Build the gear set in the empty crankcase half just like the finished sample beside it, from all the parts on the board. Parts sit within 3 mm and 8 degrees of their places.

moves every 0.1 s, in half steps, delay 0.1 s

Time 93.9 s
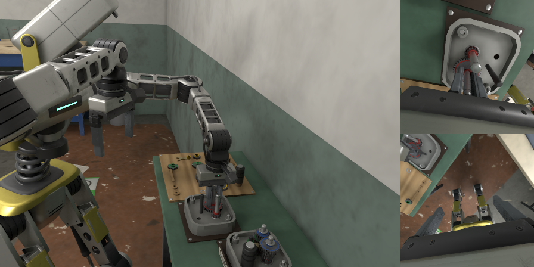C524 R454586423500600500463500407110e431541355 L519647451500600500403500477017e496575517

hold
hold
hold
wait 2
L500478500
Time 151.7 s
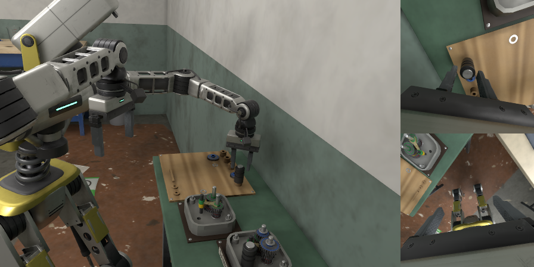C524 R454586423500600500463500407110e431541355 L544639493500600500404500529044e489575538

L500516502
hold
hold
hold
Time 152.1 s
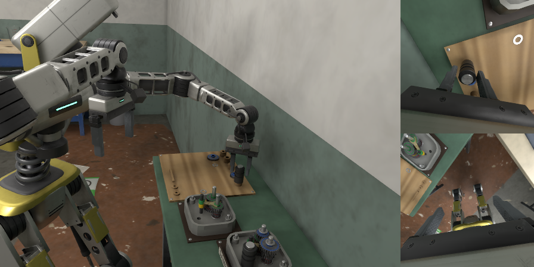C524 R454586423500600500463500407110e431541355 L544643493500600500404500529044e489576538

L500498500500500500460
L500500500500500500460
L500500500500500500465
hold
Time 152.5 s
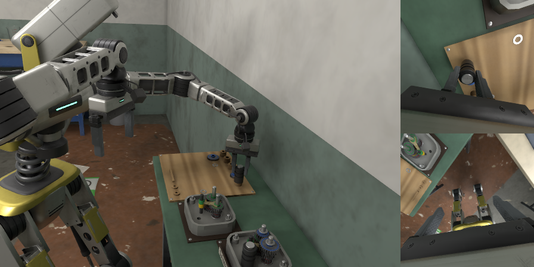C524 R454586423500600500463500407110e431541355 L544643493500600500404500529033e489576538

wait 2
L500486500
L500470500
L502460499
L500456498
L499446496
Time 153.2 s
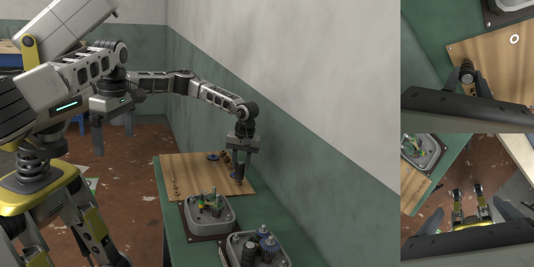C524 R454586423500600500463500407110e431541355 L544638493500600500404500529033e489575539

L494432492
L487414478
L476402462e505458489
L463402438e506458481
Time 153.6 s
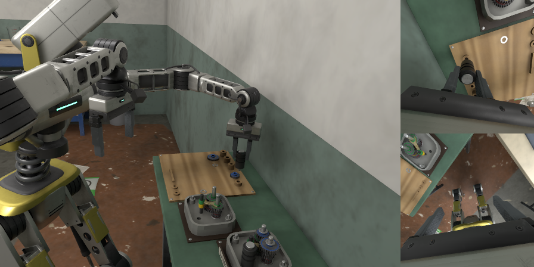C524 R454586423500600500463500407110e431541355 L543624491500600500404500529033e489570539

L450412423e511462470
L441432408e513470462
L437452401e515476454
L434474394e517482444
